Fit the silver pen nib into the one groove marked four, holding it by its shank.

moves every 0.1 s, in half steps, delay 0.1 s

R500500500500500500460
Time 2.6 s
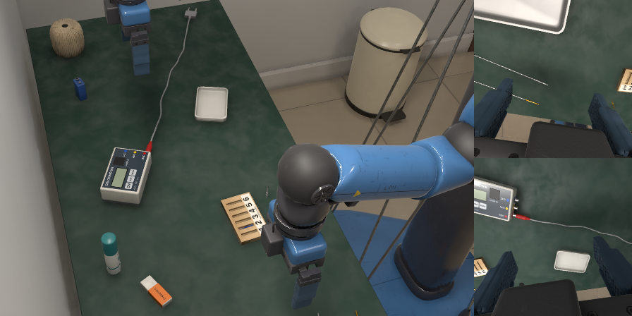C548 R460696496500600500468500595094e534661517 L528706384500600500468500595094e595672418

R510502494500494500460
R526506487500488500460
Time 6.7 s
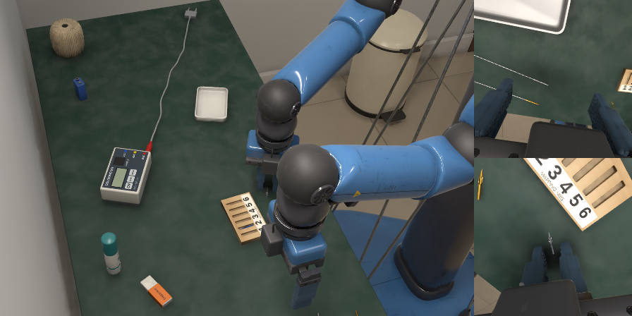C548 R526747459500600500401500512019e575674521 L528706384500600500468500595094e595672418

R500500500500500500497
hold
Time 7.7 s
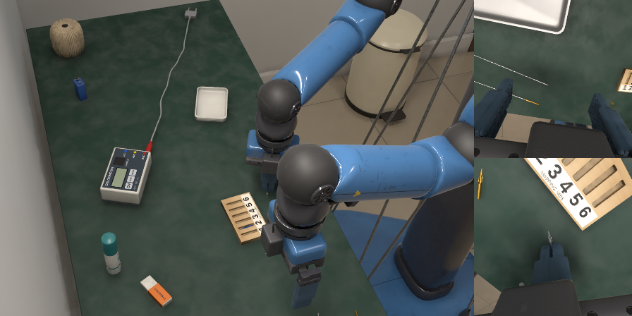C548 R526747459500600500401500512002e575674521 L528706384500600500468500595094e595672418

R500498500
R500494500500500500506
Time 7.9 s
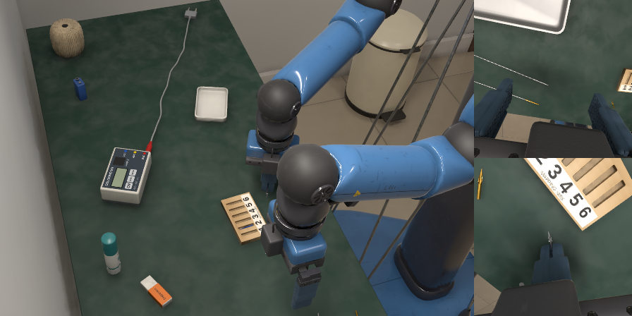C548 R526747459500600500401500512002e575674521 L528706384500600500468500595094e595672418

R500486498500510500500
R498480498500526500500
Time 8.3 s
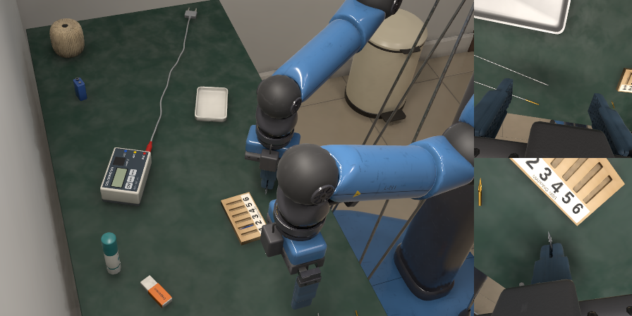C548 R526743459500600500403500525002e575674522 L528706384500600500468500595094e595672418

R490472482500536500500
R488476478500536500500
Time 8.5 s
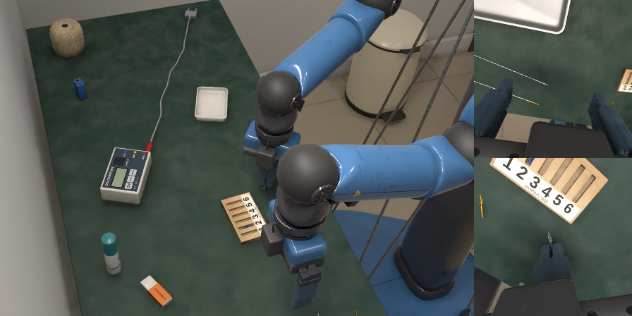C548 R524739457500600500409500541002e573674520 L528706384500600500468500595094e595672418

R487482474500536500500
R485486472500536500500
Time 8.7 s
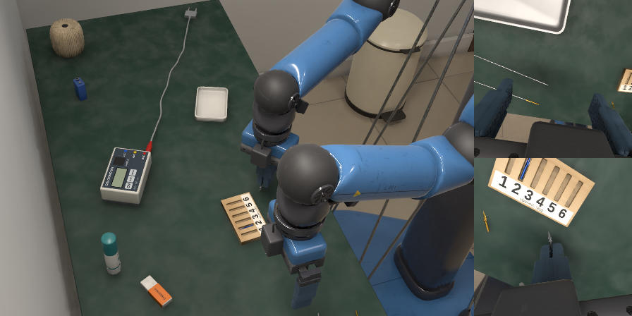C548 R523738455500600500414500551002e573674519 L528706384500600500468500595094e595672418

R485490472500534498500
R485494470500534500500
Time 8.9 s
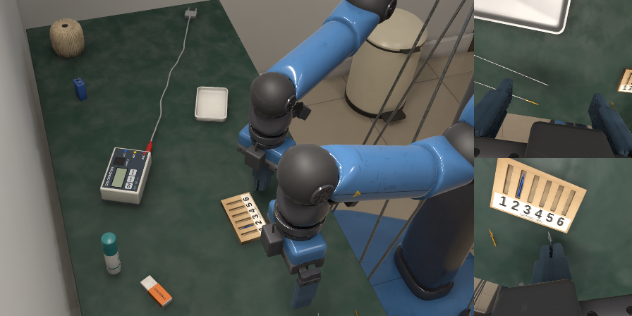C548 R521736451500600500423500564002e569673514 L528706384500600500468500595094e595672418

R485498470500536500500
R485502470500536500500
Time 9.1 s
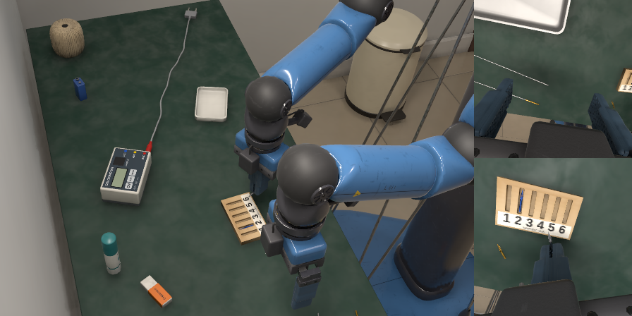C548 R519736447500600500433500574002e567672511 L527706384500600500468500595094e595672418

R485506472500536500500
R485508474500536500500
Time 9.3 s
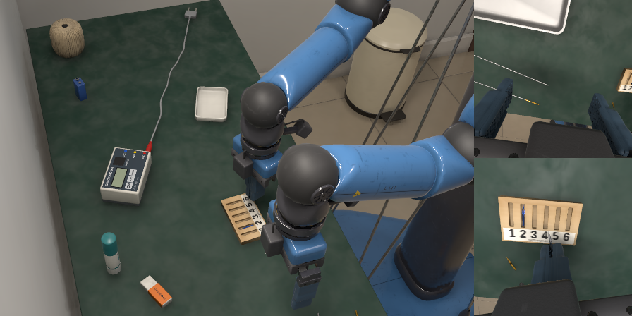C548 R518737444500600500444500583002e565671508 L528706384500600500468500595094e595672418

R488508480498532500500
R494508488498526500500
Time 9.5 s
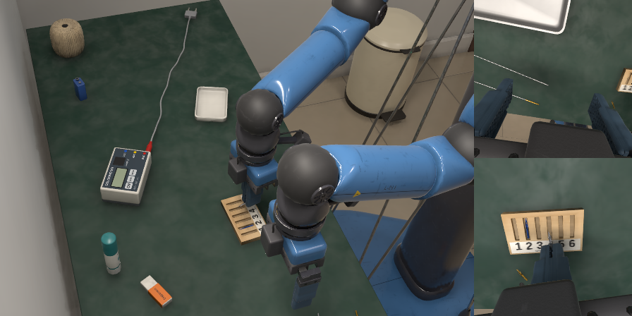C548 R516738442500600500453500588002e564670506 L528706384500600500468500595094e595672418

R496506494500516502500
hold
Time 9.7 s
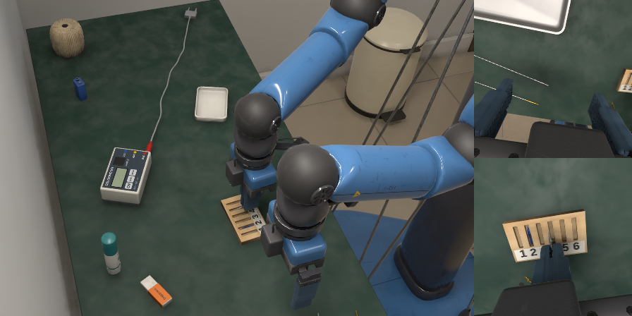C548 R516738441500600500461501592002e563670505 L527706384500600500468500595094e595672418

R502500500500502500500
hold
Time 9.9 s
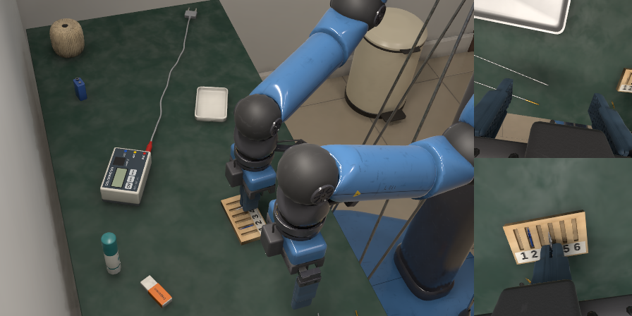C548 R516739441500600500462500593002e563670505 L528706384500600500468500595094e595672418

hold
R500506502
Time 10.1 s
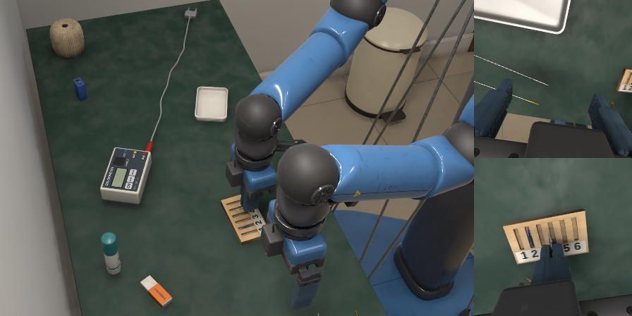C548 R516739441500600500463500593002e563670505 L528706384500600500468500595094e595672418

R498516504
R498520502
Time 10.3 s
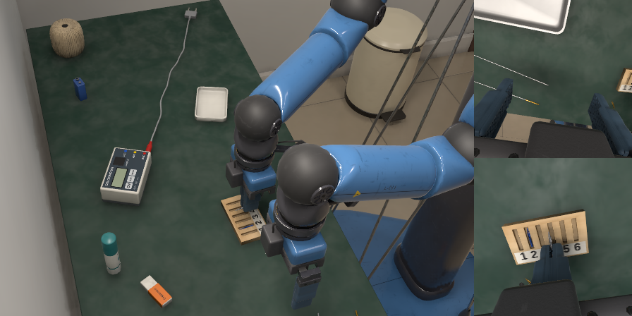C548 R516740441500600500462500593002e563670505 L528706384500600500468500595094e595672418

R500516500
R500512500
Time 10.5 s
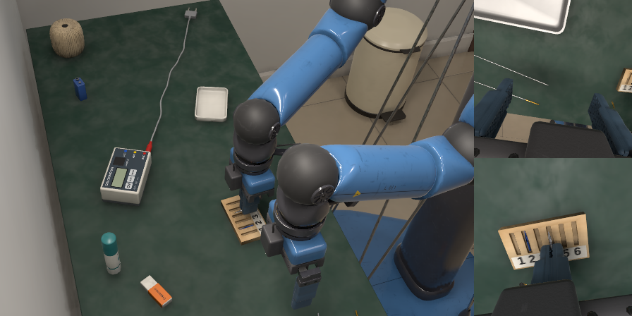C548 R516742441500600500462500593002e562669505 L527706384500600500468500595094e595672418

R500508500
R500506500
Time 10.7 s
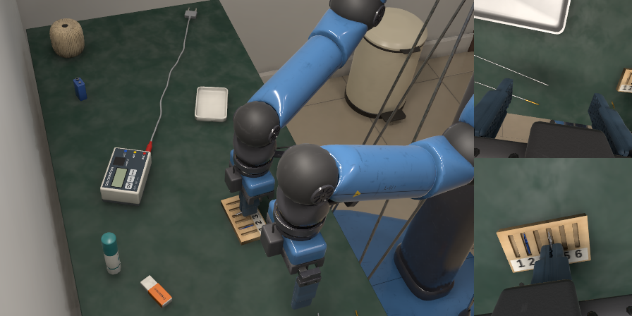C548 R516743441500600500462500593002e562669504 L527706384500600500468500595094e595672418

R500502500
hold
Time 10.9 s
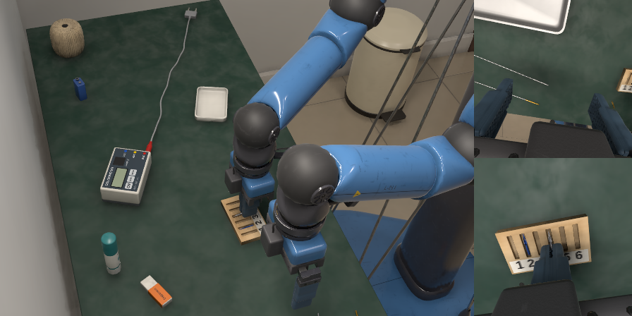C548 R516744441500600500462500593002e562669504 L528706384500600500468500595094e595672418

hold
R500498500500500500516
hold
R500500500
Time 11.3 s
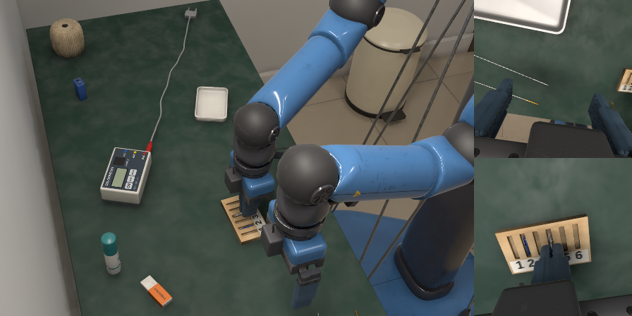C548 R516744441500600500462500593002e562669504 L528706384500600500468500595094e595672418

hold
hold
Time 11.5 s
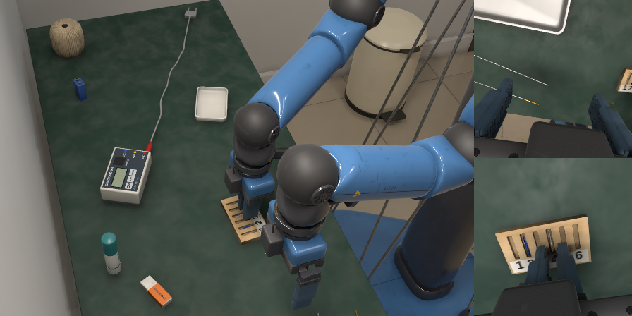C548 R516744441500600500462500593018e562669504 L528706384500600500468500595094e595672418

hold
hold
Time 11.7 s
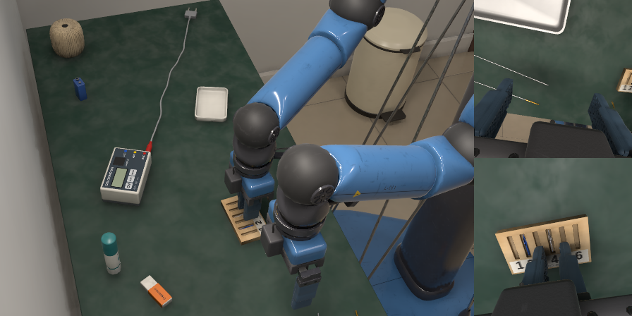C548 R516744441500600500462500593018e562669504 L528706384500600500468500595094e595672418

R500494500
R500484500
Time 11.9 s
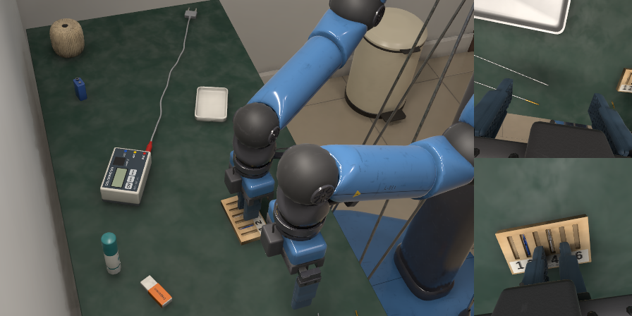C548 R516743441500600500462500593018e562669504 L528706384500600500468500595094e595672418

R500468500
R502454502
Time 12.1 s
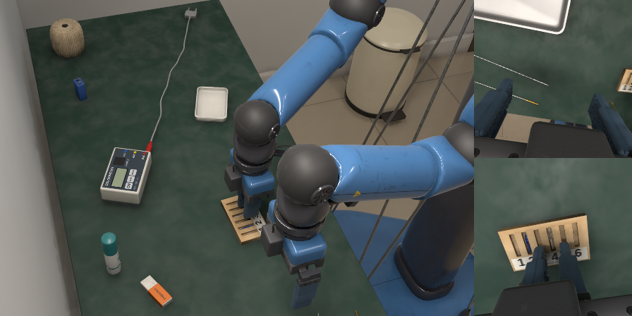C548 R515740441500600500462500593018e563670505 L527706384500600500468500595094e595672418

R502446502
R500444500
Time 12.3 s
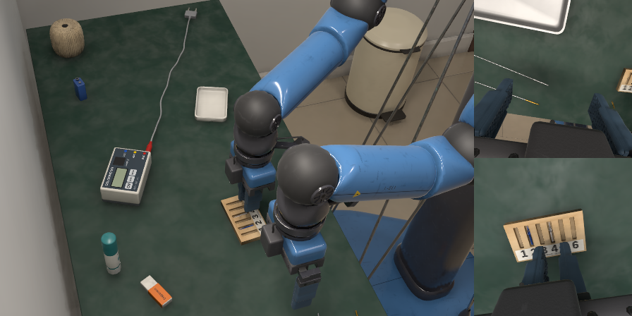C548 R516734441500600500462500593018e563670506 L528706384500600500468500595094e595672418

R500452500
R500468500
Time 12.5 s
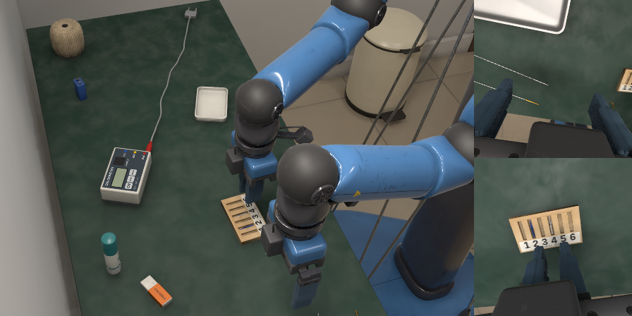C548 R516728441500600499462500593018e563670506 L528706384500600500468500595094e595672418

R500482500
hold
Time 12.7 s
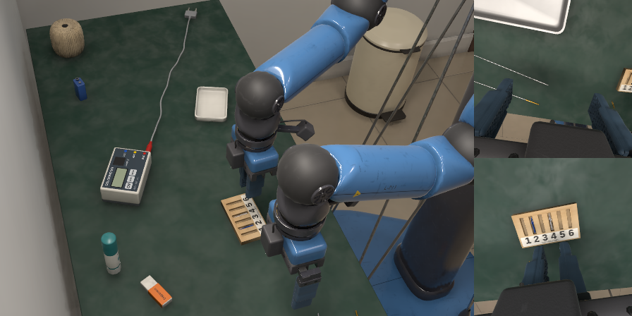C548 R516726441500600500462500593018e563670506 L528706384500600500468500595094e595672418

hold
hold
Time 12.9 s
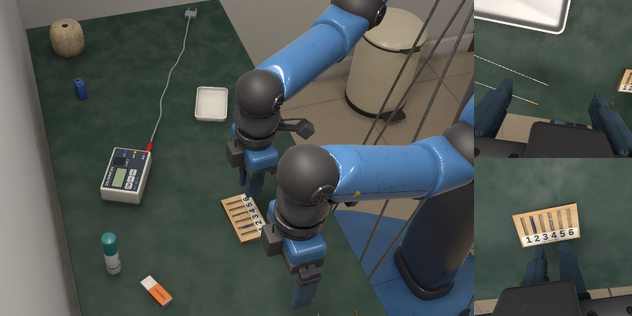C548 R516726441500600500462500593018e563670506 L527706384500600500468500595094e595672418

hold
hold
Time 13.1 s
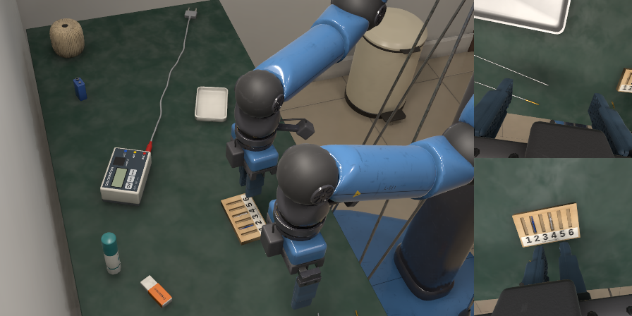C548 R516726441500600500462500593018e563670506 L528706384500600500468500595094e595672418

hold
hold
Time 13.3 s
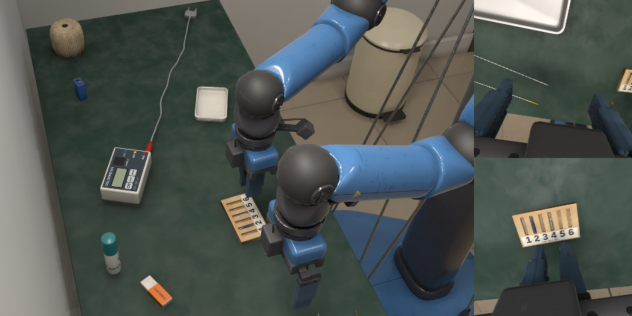C548 R516726441500600500462500593018e563670506 L528706384500600500468500595094e595672418

hold
hold
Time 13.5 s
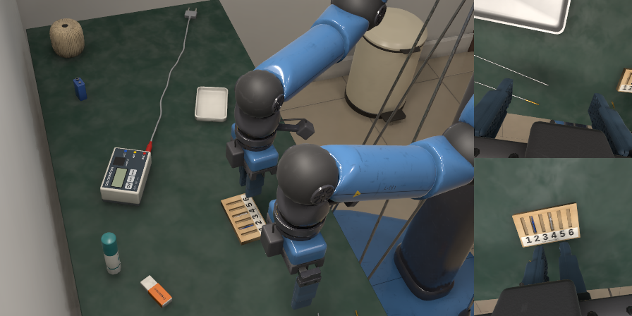C548 R516726441500600500462500593018e563670506 L528706384500600500468500595094e595672418

done
